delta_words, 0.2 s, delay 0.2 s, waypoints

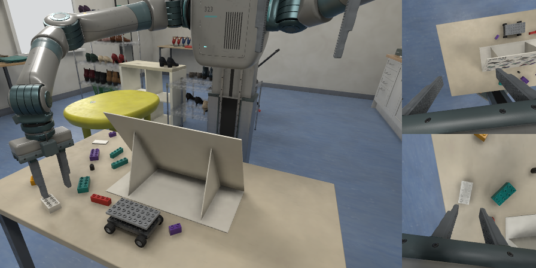R -399 433 544, 0 100 0, 61 0 79, 50. L 180 33 466, 0 100 0, -92 0 39, 128. Base. Camera 1249, 1 42 91, 100 -3 0

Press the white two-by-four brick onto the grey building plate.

R left 38 down 27 away 11 cw 2 L right 1 B500500500
